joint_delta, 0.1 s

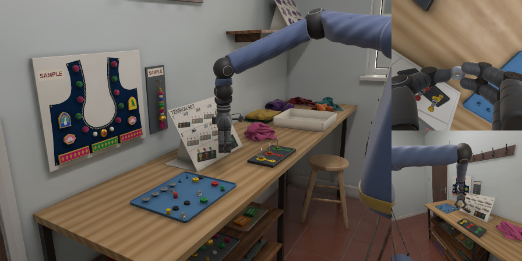R joints 103 38 -121 94 -67 8 18, 816 -286 91, 0 0 -100, -61 80 0, 15, tips 0 -21 159, 15 17 160, -15 17 160. Torso joints 725. Camera 3 915 581, 61 -75 -26, -78 -62 -4

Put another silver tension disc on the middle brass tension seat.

R504547495516496491548497t500501499i500500500m500498499 T501
